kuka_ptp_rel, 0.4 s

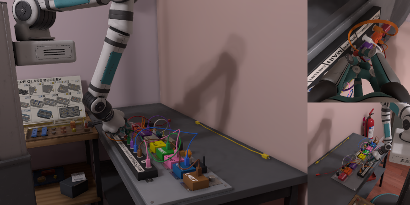R joints 50 75 130 -60 -56 4, 356 -75 81, 64 35 -68, 77 -22 60, 13, tips 0 11 131, 13 -7 146, -14 -19 85, -8 5 144, 15 8 111. Torso joints 937. Base. Camera -190 -1139 445, 54 82 -19, 83 -56 -4

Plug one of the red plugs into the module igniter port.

PTP_REL {A1 -1.21, A2 1.13, A3 -0.37, A4 1.35, A5 -0.84, A6 -0.47}
GRIP(15.4)
